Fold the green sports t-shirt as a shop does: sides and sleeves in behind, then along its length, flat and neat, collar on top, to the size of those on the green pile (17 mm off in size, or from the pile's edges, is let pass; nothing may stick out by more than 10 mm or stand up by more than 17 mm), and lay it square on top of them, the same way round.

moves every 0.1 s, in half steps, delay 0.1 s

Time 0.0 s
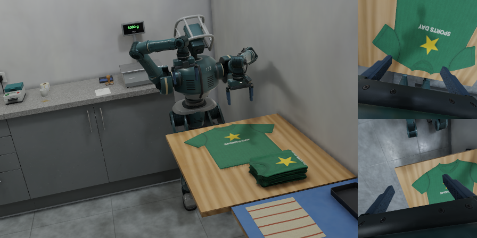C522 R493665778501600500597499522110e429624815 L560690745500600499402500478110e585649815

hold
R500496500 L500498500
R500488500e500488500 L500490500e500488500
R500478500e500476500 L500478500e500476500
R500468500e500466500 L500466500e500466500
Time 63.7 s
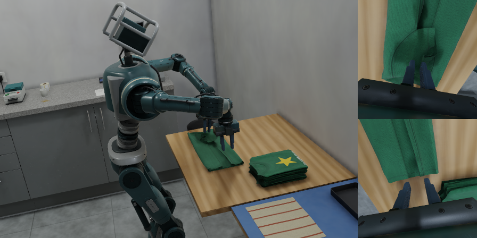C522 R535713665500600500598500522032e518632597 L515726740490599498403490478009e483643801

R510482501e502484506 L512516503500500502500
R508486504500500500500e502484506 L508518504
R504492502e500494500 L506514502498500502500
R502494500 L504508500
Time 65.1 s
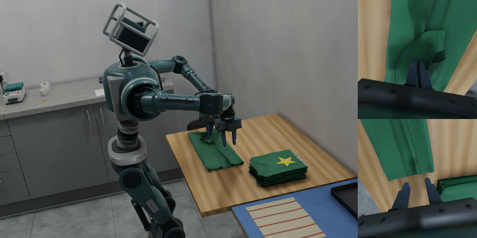C522 R537709665500600500598500522035e518630597 L518731740488599497403488478005e485646799

L500506500
L500506500
L500508500
L500508500500500500497
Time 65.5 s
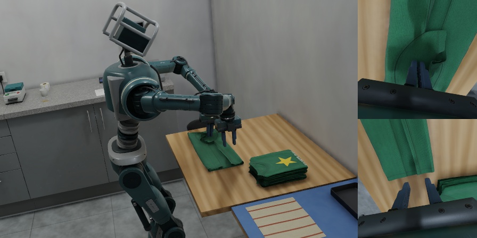C522 R537709665500600500598500522035e518630597 L518733740488599497403488478005e485646798

L500506500
L500506500500500500505
L500508500500500500507
L500508500
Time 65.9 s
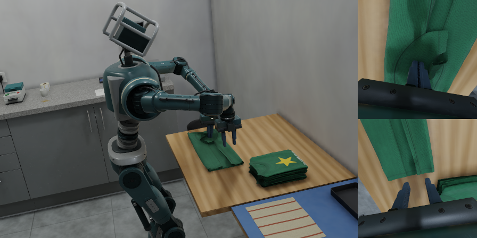C522 R537709665500600500598500522035e518630597 L518734740488599497403488478006e485647798

L500498500
hold
hold
hold
hold
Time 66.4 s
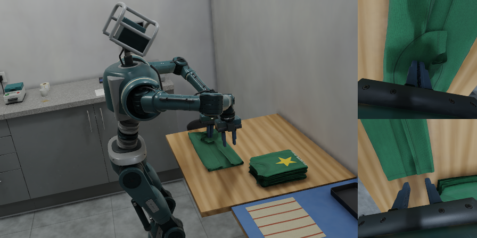C522 R537709665500600500598500522035e518630597 L518734740488599497403488478004e485647798

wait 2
L498500500500500500507
L496500500500500500513
L494500498
L494500498500500500507
L492500498
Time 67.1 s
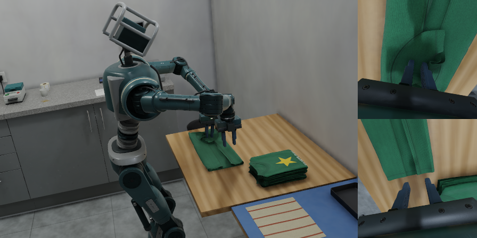C522 R537709665500600500598500522035e518630597 L517734740488599497403488478017e485647798

L494500498500500500506
L494500498
L494500498500500500506
L492500498
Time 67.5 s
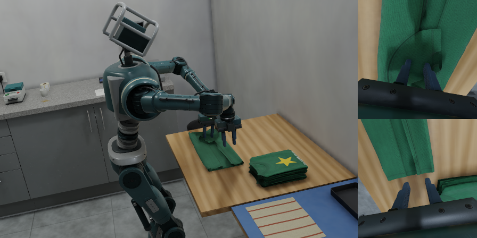C522 R537709665500600500598500522035e518630597 L516734740488599497403488478029e484647799

L492500498500500500506
L494500498
L494500498500500500506
L494500498
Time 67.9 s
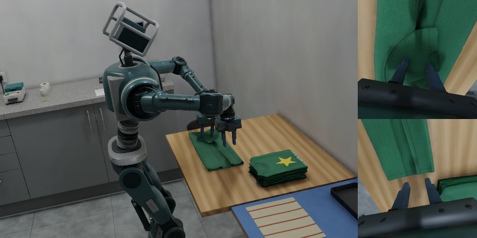C522 R537709665500600500598500522035e518630597 L514734739488599497403488478041e484647799

L494500498500500500506
L492500498
L494500498500500502506
L494500498
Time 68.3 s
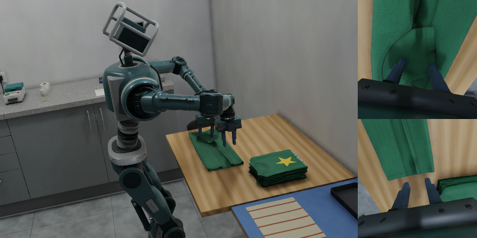C522 R537709665500600500598500522035e518630597 L513733739488599497403488478057e484647800

L494500498500500500506
L492500498
L492500498500500500506
L494500500
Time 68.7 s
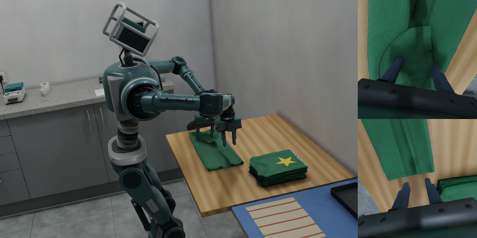C522 R537709665500600500598500522035e518630597 L511733738488599497403488478069e483647800

L494500500500500500506
L494500498
L494500498
hold
